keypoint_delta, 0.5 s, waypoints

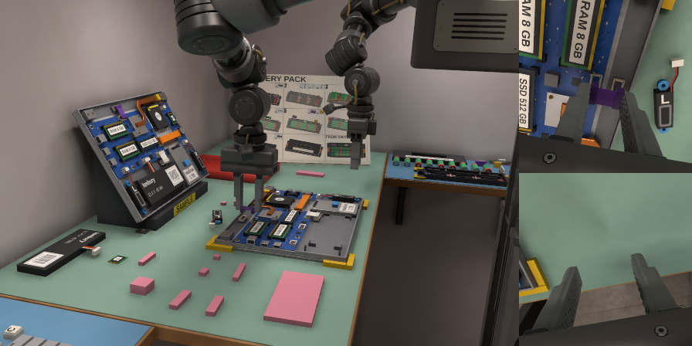R 261 325 1296, 0 100 0, 28 0 96, 50. L -13 353 1016, 1 100 0, -96 1 28, 30. Base. Camera 1222, 1 27 96, 100 -3 0

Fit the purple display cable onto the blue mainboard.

R500500500500500499500500499 L498516500509500498499498500 B500500500
